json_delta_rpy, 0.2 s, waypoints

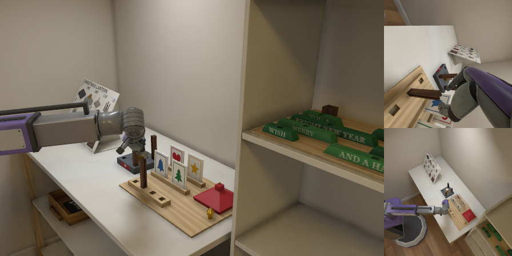R 710 -79 963, 53 16 -83, -29 96 0, 15, tips 15 24 122, 15 71 123, 6 36 87, -9 31 78, -18 32 70. Base. Camera 371 -1199 1494, 41 84 -35, 90 -43 1

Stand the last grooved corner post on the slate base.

{"arm": {"position": {"x": -0.5, "y": -0.2, "z": -18.9}, "rotation": {"roll": 0.0, "pitch": 0.1, "yaw": -0.5}, "thumb": {"thumb_x": 0.1, "thumb_y": 0.3, "thumb_z": 0.0}, "index": {"index_x": 0.0, "index_y": -0.1, "index_z": -0.1}, "middle": {"middle_x": 0.0, "middle_y": 0.2, "middle_z": -0.6}, "ring": {"ring_x": -0.3, "ring_y": 0.3, "ring_z": -0.8}, "little": {"little_x": 0.3, "little_y": 0.2, "little_z": 0.5}}, "base": {"forward": 0.0, "left": 0.2, "turn_left": 0.0}}
